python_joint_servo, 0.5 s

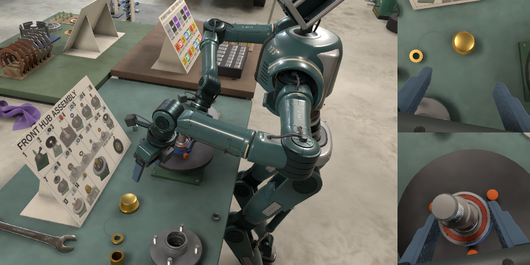R joints 91 -8 -106 96 -121 51 58, 364 225 110, 28 51 -81, 87 -49 -1, 61. L joints 88 97 -83 106 -85 76 -12, 395 487 195, 31 -11 -94, -35 -94 0, 78. Torso joints 406. Base. Camera 126 1195 845, 15 -81 -57, -97 -23 6
right.servo_j([1.586, -0.140, -1.843, 1.668, -2.112, 0.884, 1.007])
right.gripper.move(0.061)
left.servo_j([1.540, 1.694, -1.446, 1.853, -1.477, 1.327, -0.201])
left.gripper.move(0.078)
torso.move(0.406)
base.move(0.000, 0.000, 0.000)

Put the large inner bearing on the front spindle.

right.servo_j([1.586, -0.141, -1.843, 1.668, -2.113, 0.886, 1.007])
right.gripper.move(0.076)
